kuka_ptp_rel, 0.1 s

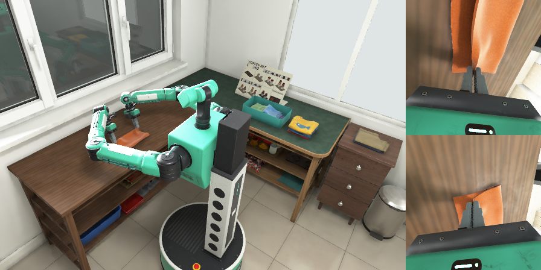R joints 86 23 -89 67 -78 102 -43, 656 -144 808, -35 1 -94, -94 3 35, 2. L joints 85 13 -87 61 100 -104 -42, 657 63 807, -36 0 -93, -93 2 36, 5. Torso joints 485. Base. Camera -541 1024 1963, 40 -70 -60, -85 -53 5

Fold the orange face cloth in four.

R: PTP_REL {A1 -0.23, A2 -0.40, A3 -0.13, A4 -1.10, A5 -0.26, A6 -0.16, A7 -0.77}
R: GRIP(0.0)
L: PTP_REL {A1 -0.26, A2 -0.68, A3 -0.08, A4 -1.68, A5 -0.10, A6 -0.20, A7 -0.99}
L: GRIP(7.0)
